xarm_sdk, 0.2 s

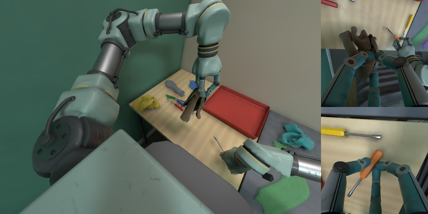R 388 -123 42, 25 -8 -97, -83 49 -25, 9, tips 0 -17 146, 5 9 143, -7 9 144. L 448 118 295, -2 -26 -96, 59 -78 20, 1, tips 0 9 148, 8 -4 148, -7 -5 148. Base. Camera 85 50 598, 49 41 -77, 64 -77 0
right.set_servo_cartesian([388.1, -123.3, 42.1, -165.3, 3.2, -119.9])
right.set_gripper_position(56)
right.move_thumb(0.0, -17.0, 146.2)
right.move_index(4.8, 9.1, 143.4)
right.move_middle(-6.6, 8.5, 143.6)
left.set_servo_cartesian([448.1, 117.6, 295.2, 168.2, 9.7, 35.3])
left.set_gripper_position(8)
left.move_thumb(0.0, 8.7, 147.5)
left.move_index(7.5, -4.2, 148.1)
left.move_middle(-6.7, -5.5, 148.3)
base.move(0.0, 0.0, 0.0)

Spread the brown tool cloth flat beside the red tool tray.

right.set_servo_cartesian([383.9, -123.7, 43.9, -164.6, -1.2, -129.4])
right.set_gripper_position(0)
right.move_thumb(0.0, -0.6, 138.5)
right.move_index(-6.0, -4.8, 133.5)
right.move_middle(4.5, -5.2, 133.6)
left.set_gripper_position(168)
left.move_thumb(0.0, -15.4, 132.1)
left.move_index(-21.5, 12.7, 123.8)
left.move_middle(22.9, 13.4, 122.9)
base.move(0.1, 0.1, 0.0)
